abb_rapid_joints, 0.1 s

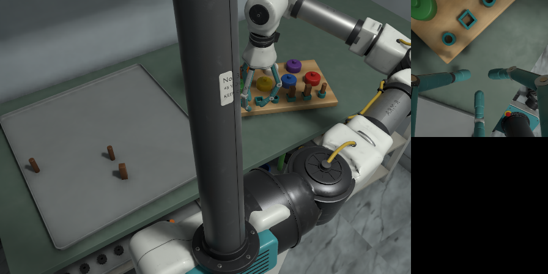R joints 106 79 -83 109 -85 102 34, 463 -372 103, 1 0 -100, -100 5 -1, 30, tips 0 -21 199, 19 11 199, -19 11 199. Torso joints 219. Base. Camera -164 134 836, 59 -33 -74, -49 -87 0
MoveAbsJ [106.2,78.7,-82.9,109.2,-85.3,101.6,33.8], vmax, fine, tool0;
g_MoveTo 30.4;
Set_thumb [0.0,-21.4,199.0];
Set_index [18.6,10.7,199.3];
Set_middle [-19.1,10.6,199.2];
Set_torso [218.8];
Set_base [0.0,0.0,0.0];

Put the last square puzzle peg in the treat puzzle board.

MoveAbsJ [105.5,70.2,-82.4,112.5,-83.6,100.9,40.6], vmax, fine, tool0;
g_MoveTo 30.5;
Set_thumb [0.0,-21.5,199.0];
Set_index [18.7,10.5,199.2];
Set_middle [-18.8,10.6,199.2];
Set_base [0.1,-0.1,0.0];
